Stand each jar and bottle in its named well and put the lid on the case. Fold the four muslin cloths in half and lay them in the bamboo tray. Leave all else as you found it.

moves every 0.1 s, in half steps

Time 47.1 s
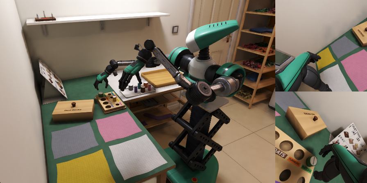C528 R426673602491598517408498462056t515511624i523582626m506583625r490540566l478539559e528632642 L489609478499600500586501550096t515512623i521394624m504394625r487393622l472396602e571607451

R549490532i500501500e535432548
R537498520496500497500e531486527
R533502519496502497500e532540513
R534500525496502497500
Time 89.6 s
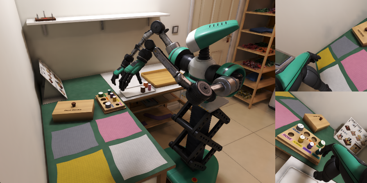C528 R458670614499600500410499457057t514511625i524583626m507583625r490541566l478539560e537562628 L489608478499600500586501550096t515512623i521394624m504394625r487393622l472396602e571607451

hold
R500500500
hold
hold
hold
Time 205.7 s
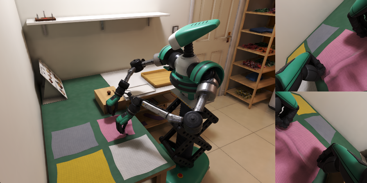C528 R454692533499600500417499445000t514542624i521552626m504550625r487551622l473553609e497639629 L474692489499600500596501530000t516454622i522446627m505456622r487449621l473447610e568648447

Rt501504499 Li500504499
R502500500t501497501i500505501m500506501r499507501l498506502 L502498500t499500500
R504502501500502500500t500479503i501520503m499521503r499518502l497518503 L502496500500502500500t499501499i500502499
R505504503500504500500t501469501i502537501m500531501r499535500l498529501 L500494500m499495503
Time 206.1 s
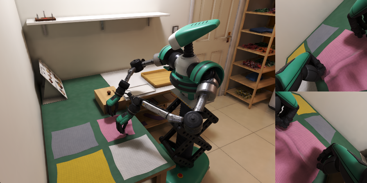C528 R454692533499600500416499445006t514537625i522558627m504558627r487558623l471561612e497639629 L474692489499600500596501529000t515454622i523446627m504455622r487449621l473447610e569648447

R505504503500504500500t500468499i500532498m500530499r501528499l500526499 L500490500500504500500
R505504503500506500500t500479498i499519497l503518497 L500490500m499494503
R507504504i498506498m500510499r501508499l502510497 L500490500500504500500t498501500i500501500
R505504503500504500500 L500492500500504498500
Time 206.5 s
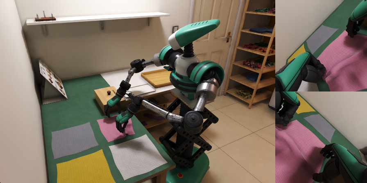C528 R455693534499600500414499448069t514505624i521590625m504588626r487588622l472589609e497640630 L474690489499600500597501526000t515456622i523448626m504452624r487449621l473447610e569647446

R504504503 L500492500m499496502
R502502500500502498500l500503499 L500496500
R502500500
hold
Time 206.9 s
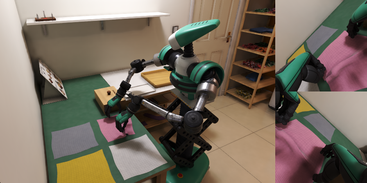C528 R456694534500600500414500450070t514504624i521589625m504589626r487590622l472591609e497640630 L474689489500600500597500526000t514456622i523448626m503450625r487449621l473447610e568647446

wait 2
Lt500499500
Lm500501500
Lm501501500
R500502500
R500506500 Lt500498500i499502500
R502508500
R502508500 Lm500501499
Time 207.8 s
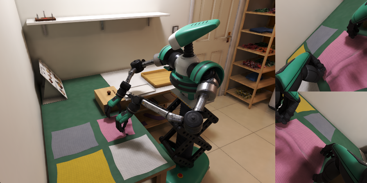C528 R456695534500600500414500450070t514504624i521590625m504589626r487590622l472591609e497640629 L474689489500600500597500526000t514456622i522448626m504450626r487449621l473447610e568647446

R500506500
R500506500
R500508500
R502508500
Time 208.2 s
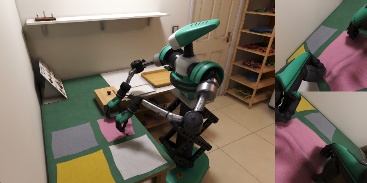C528 R456697534500600500414500450070t514504624i521590625m504589626r487590622l472591609e498641629 L474689489500600500597500526000t514456622i522447626m503450625r487449621l473447610e568647446

hold
R500500500
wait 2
R500502500
hold
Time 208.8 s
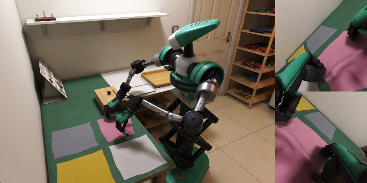C528 R456697534500600500414500450070t514504624i521590625m504589626r487590622l472591609e498641629 L474689489500600500597500526000t514456622i522447626m503450625r487449621l473447610e568647446

R502504500
R500504500
hold
hold
hold
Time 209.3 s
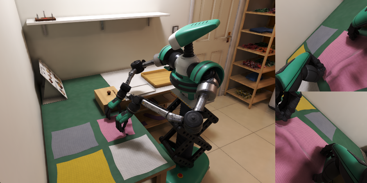C528 R456698534500600500414500450070t514504624i521590625m504589625r487590622l472591609e498642629 L474689489500600500597500526000t514456622i523448626m503450625r487449621l473447610e568647446

Li500503499
Rm500501500
R502502500
hold
R500502500500500500500
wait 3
Rt501506500i500494500m500495500r500496500l500495501
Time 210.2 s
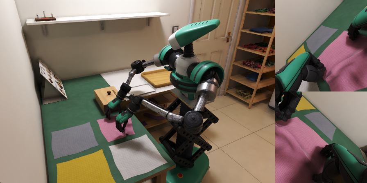C528 R456698534500600500414499450070t514504624i521589625m504589625r487590622l472591609e498642629 L474689489500600500597500526000t514456622i523448626m503450625r487449621l473447610e568647446

Rl500495501
Rt500506500i500494500m500495500r500496500l500496500
Rt500505500i500494500m500495500r500496500l500501499
R502502500t500505500i500495500m500495500r500495500l499503498
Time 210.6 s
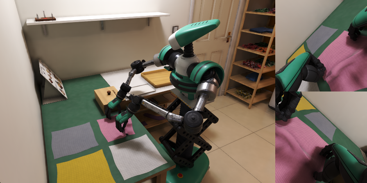C528 R455698534499600500414499450057t515511624i521581625m504586625r488584622l474582611e498642629 L474689489500600500597500526000t514456622i523448626m503450625r487449621l473447610e568647446

Rt500504500i500495500m500495500l499503498
Rt500504500i500495500m500495500r500495500l499503498 Li499503499
Rt500504500i500495500m500495500r500495500l499503498
Rt500504500i500495500m500495500r500495499l499508498
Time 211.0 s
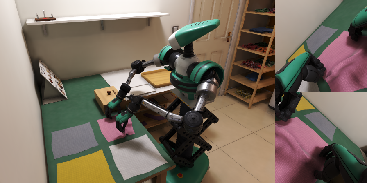C528 R456698534499600500414499450049t515515624i521575625m504584625r488578622l473582611e498642629 L474689489500600500597500526000t514456622i522448626m503450625r487449621l473447610e568647446

Rt500504500i500495500m500495500r500494499
Rt500504500i500495500m500495500r500495500
Rt500504500i500495500m500495500r500495500
Rt500504500i500495500m500495500r500495500
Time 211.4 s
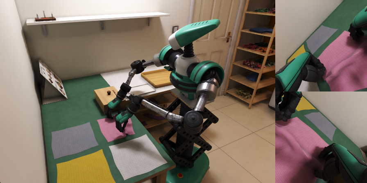C528 R456698534499600500414499450042t515518624i521568625m504581625r488571621l472590609e498642629 L474689489500600500597500526000t514456622i522448626m503450625r487449621l473447610e568647446

Rt500504500i500495500m500495500r500495500
Rt500504500i500495500m500495500r500495500
Rt500504500i500495500m500495500r500495500
Rt500505500i500495500m500494500r500495500
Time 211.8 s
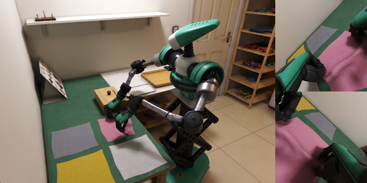C528 R456698534500600500414499450035t515520625i521562625m504578626r488565621l472590609e498642629 L474689489500600500597500526000t514456622i522448626m503450625r487449621l473447610e568647446

Rt500505500i500495500r500495500
Rt500505500i500495500m500494500r500495500
Rt500505500i500495500m500494500r500495500
Rt500506500i500495500m500494500r500495500
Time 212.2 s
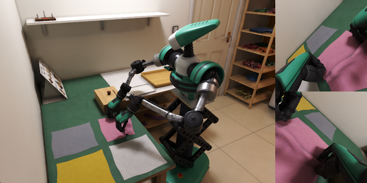C528 R456698534499600500414499450025t515525625i521556626m504575626r488559622l472590609e498642629 L474689489500600500597500526000t514456622i522448626m503450625r487449621l473447610e568647446

Rt500506499i500495500m500493499r500495500
Rt500506500i500494500m500498499r500495500
Rt500505499i500494499r500495500
Rt500505500i500494499r500495500
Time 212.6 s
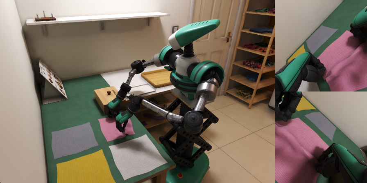C528 R456698534500600500414500450016t515530625i521549625m504572625r488553622l472590609e498642629 L474689489500600500597500526000t514456622i522448626m503450625r487449621l473447610e568647446

Rt500506500r500495500
Rr500495500
Rt500503499r500499500
Rt501508498i500498500m500498500r500504500
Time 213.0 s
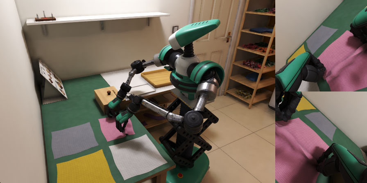C528 R456698534500600500414500450014t515531625i521546624m504572625r488548622l472590609e498642629 L474689489500600500597500526000t514456622i522448626m503450625r487449621l473447610e568647446

Rt501512496i499496498m501496499
Rt501514496i499495498
hold
Rm500499500
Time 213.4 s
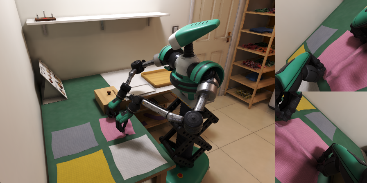C528 R456698534500600500414500450009t514534624i521547624m504569624r488552622l472590609e498642629 L474689489500600500597500526000t514456622i522448626m503450625r487449621l473447610e568647446

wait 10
Li499502499
hold
hold
hold
hold
R498500500 L500502500t500501500i500500501m500498500r500498501l499498500
R498498500 L502502500t500514501i501488502m499489501r499487502l498490501
R498496500 L502504502t500527501i501479501m499480501r500476501l498477501
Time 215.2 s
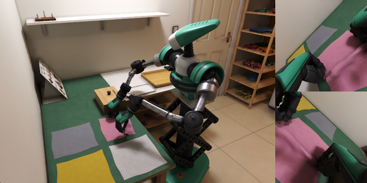C528 R456698534500600500414500450008t514534624i521547624m504568624r488552622l472590609e498642629 L474690489500600500597500526000t514458623i522444627m503447625r487445622l472444610e568647446

R500492500 L504506503t500529501i500478500m500479500r500474500l500475499
R500490500 L505508503t500519500i499485499m501487499r501484499
R500490500t502510497 L505508503i499491498m501489499l502492499
R500488500 L503508505i499496499
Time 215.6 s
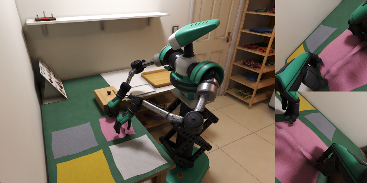C528 R456696534500600500414500450008t514534624i521547624m504568624r488552622l472590609e498641629 L475691490500600500597500526049t514486623i522421626m504424625r488420622l472418609e569648446

R500488500 L503506505t501500500
R500486500 L505506503t501499501i499500500
R500488500 L505508503
R500488500 L505508503
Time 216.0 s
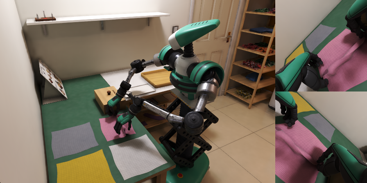C528 R456694534500600500414500450008t514534624i521547624m504568624r488552622l472590609e497640629 L476693491500600500597500526050t515486624i521420626m504421625r488420622l473418610e569648446

R500490500 L505506503
R500490500 L504504503
R500492502 L502504502
hold
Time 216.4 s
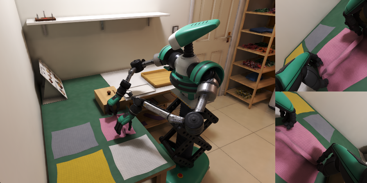C528 R456692534500600500414500450008t514535624i521547624m504568624r488552622l472590609e497640630 L476694491500600500597500526050t515486624i521420626m504421625r488420622l473418610e570649446

hold
R502500500
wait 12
R500502500 L502502500
R500506500 L502504500
R500510500 L500506500
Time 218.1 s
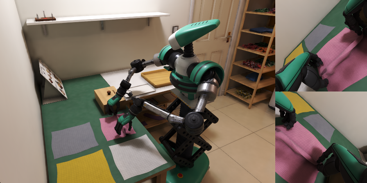C528 R456693534500600500414500450007t514535624i521547624m504568624r488552622l472590609e497640630 L476694491500600500597500526050t515486624i521420626m504421625r488420622l473418610e570649446

R500510500e498498500 L500506500
R500512500e498498500 L500508500
R500512500 L500510500
R502512500 L500508500
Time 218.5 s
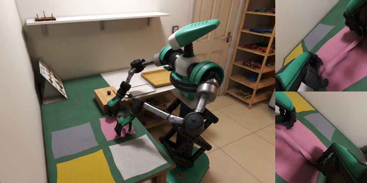C528 R456695534500600500414500450007t514535624i521547624m504568624r488552622l472590609e497640630 L476696491500600500597500526050t515486624i521420626m504421625r488420622l473418610e570650447

R502512500 L500508500
R500510500 L500506500
R500508500 L500506500
R500508500 L500504500
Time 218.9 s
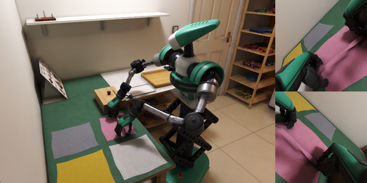C528 R456697534500600500414500450007t513535624i521547624m504568624r488552622l472590609e497641629 L476698491500600500597500526050t515486624i521420626m504421625r488420622l473418610e570650447

R500510500 L500504500
R500510502
hold
hold
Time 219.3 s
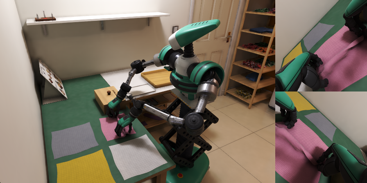C528 R456698534500600500414500450007t513535624i521547624m504568624r488552622l472590609e498641629 L476698491500600500597500526050t515486624i521420626m504421625r488420622l473418610e570651447

hold
Rt503506498i500498499m500502500r499503500 Lt500506500i501494499m500494500r500494500l500494500
Rt502493501i501517504m500508501r499514502 Lt500511500i501487499m500489500r500489500l500490498
Rt502479501i501531503m500514501r499526502l500499500 Lt500516500i501480499m500484500r500484500l500487496
Rt501474501i500536501m500514501r500525500l500499500 Lt500517500i500482500m500481500r500485499l500488495
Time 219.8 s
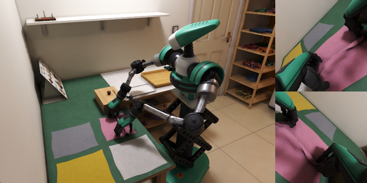C528 R456698534500600500414500450022t515528625i521555627m504576625r487566624l472590609e498641629 L476698491500600500597500526072t515496625i522407625m504411625r488409622l473408608e570651447

Rt500477499i500534497m500510500l500501500 Lt500516498i499487499m501478499r500487499l500489495
R498504500t500490499i499526495r501509498l501499500 Lm501481498r500492500
Ri499517496r501506499 Lm500491499r500494500l500496498
Ri499512498 L500500500m500502501r500496500l499497499
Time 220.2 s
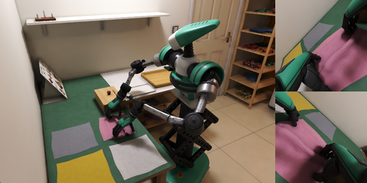C528 R456698534500600500414500450064t515508624i520588623m504586625r488584622l473588609e498641629 L476698491500600500597500526096t515511623i521396625m504387624r488395622l472397603e570651447

Ri500507499r500502500 Lm500506501
Ri500503500 Lm500505501
Ri500501501
Ri501500502
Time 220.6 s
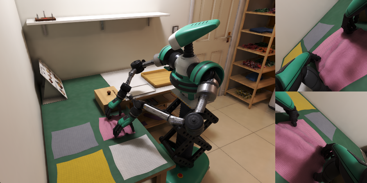C528 R456698534500600500414500450066t515508624i520592623m504586625r488586622l473588609e498641629 L476698491500600500597500526096t515512623i521396625m504393625r488393622l472397603e571651447

Ri501498502m499499500
Ri501497502
Ri500496501
Ri500496501
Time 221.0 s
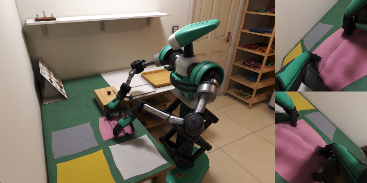C528 R456698534500600500414499450065t515508624i521589625m503586625r488586622l473588609e498641629 L476698491500600500597500526096t515512623i521396625m504393625r488393622l472397603e571651447

Ri500496501
Rt500501500m501499501
Ri500498500
Lm499501500
Rm500499500
hold
Lm500501501
Rm500498500
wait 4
Lm500501500
hold
hold
Rm501498501
hold
hold
hold
Rm500498500
hold
Lm500502499
Rm500498499
hold
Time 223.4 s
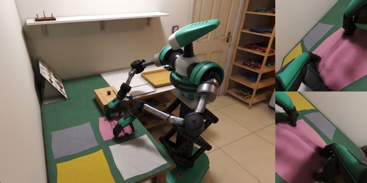C528 R456698534499600500414499450062t515508624i521585626m504585625r488586622l473588609e498641629 L476698491500600500597500526096t515512623i521396625m504395624r488393622l472397603e571651447

hold
Lm500500501
Rm500499500
hold
hold
Lm501499500
hold
hold
hold
Ri500500499m500500501 Lm500499500
hold
hold
hold
Ri500500501 Lm500499500
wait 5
Rm501500500 Lm500498500
hold
hold
hold
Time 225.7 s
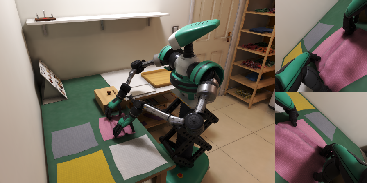C528 R456698534499600500414499450062t515508624i521585626m504585625r488586622l473588609e498641629 L476698491500600500597500526096t515512623i521396625m504393625r488393622l472397603e571651447

hold
hold
hold
Lm499500500
Rm500501500
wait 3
Rm500500501
hold
hold
Lm500500499
hold
R500502500500500500500 L500500500500500502500
R500502500500500502500m500501500 L500498500499500504500m500500501
R502500500497500504500 L502498500499500506500
R502498500495500505500 L502496500498500508500
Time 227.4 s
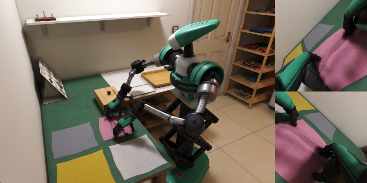C528 R456698534498600499414498450062t514509624i521585626m504586625r488586622l473588609e498642630 L476698491498600499597503526096t515512623i521396625m504393625r488393622l472397603e571651447

R502498502494500509500 L502496502498502510500
R502496502494500509500 L502496502498500510500
R502498502494500509500t501500501 L502498500498500510500e509496494
R502498500494500509500m500499500 L502496500498500512500
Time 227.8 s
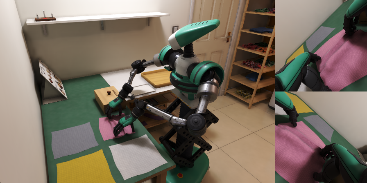C528 R456697534493600496414492450062t515509624i521585626m504586625r488586622l473588609e499642632 L476697491491600498596509525096t515512623i521396625m504393626r488393622l472397603e574651446

R502498500494500509500 L502496500496500509500
R502500502496500507500 L502500500497500505500
Rt501502500i500499500r500496500l500495500 L502500500499500504500
R500502500t501507500i500497500m500498500r500495500
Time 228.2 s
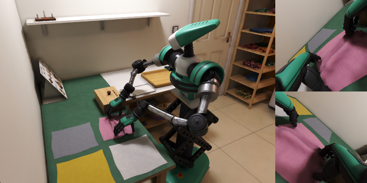C528 R456697534487599493415485450061t515509625i521585626m504585625r488585622l473586609e500643634 L477697491485599496596515525096t515512623i521396625m504393626r488393622l472397603e575651445

Rt501509499i500495499r500495500 L500500498
Ri500496500m500497500l500498500
Ri500497500m500496500r500496500l500496500
Ri500497500m500496500r500494500l500494500 Lt500501500
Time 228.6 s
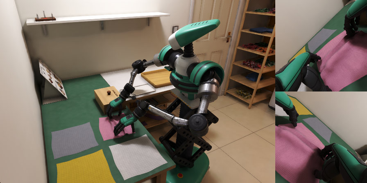C528 R456697534487599493415486450051t515516624i521581625m504583626r488580622l473582609e500643633 L477697491485599496596515525096t515512623i521396625m504393626r488393622l472397603e575651445

Rm500496500l500495500
R498500500i500498500r500496500l500496500 Lt500501499
Rm500498499r500497500 Lt500500499
Rt499500500l500498500
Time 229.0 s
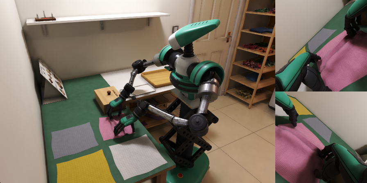C528 R456697534487599493415485450046t516517624i521577625m504578625r488574622l473575609e500643633 L477697491485599496596515525096t515512622i521396625m504393626r488393622l472397603e575651445

Ri500499500m500499500r500498500 Lt500499500
Lt500497501
Rl500499500 Lt500496501
Rm500499500 Lt500496501
hold
Rr500499500
Rl500499500 L502500502
R504500503 L504500503
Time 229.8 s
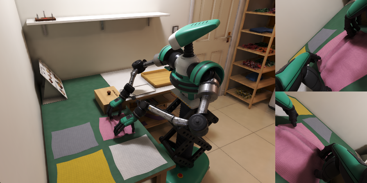C528 R456697534487599493415485450045t515516624i521577625m504577625r488571622l473573609e500643633 L477697491485599496596515525096t515509623i521396625m504393626r488393622l472397603e575651445

R505500503 L507500504
R507500504 L509500504t501499500
R509500504i500499500m500499500 L513500505
R511500504 L515500507t501501500
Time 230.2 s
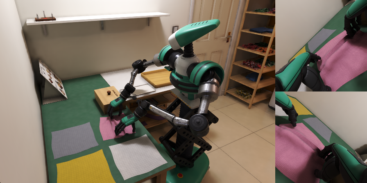C528 R457697535487599493415485450044t515517624i521576625m504576625r488571622l472573609e501643634 L479697492485599496596516525096t515507623i521396625m504393626r488393622l472397603e576651445

R511500504 L515500507
R511500504 L513500505t501501500
R509500504t500500501l500499500 L515500505
R511500504r500499500 L515500505
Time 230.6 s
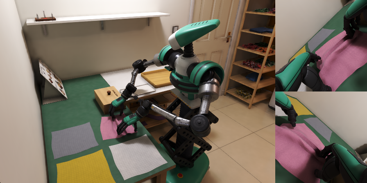C528 R459697535487599493415485450043t515518624i521576625m504576625r488571622l472573609e501643635 L482697493485599496596516525096t516506623i521396625m504393626r488393622l472397603e578652444

R511500504 L515502507
R511500504t501500500i500499500m500499500r500499500l500499500 L515502507
R511500504i500498500m500498500r500499500 L515502507
R511500504l500499500 L515502507
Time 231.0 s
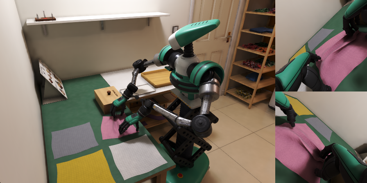C528 R462697536487599493415485450040t515520624i521575625m504575625r488570622l472572609e502643637 L485697494485599496596516525096t516506623i521396625m504393626r488393622l472397603e580652444

R509500504t500499500r500499500l500499500 L513502505
R507500504m500499500 L510500502
Rr500499500l500499500 L508502502
R504500501t499500500i500499500 L505502503
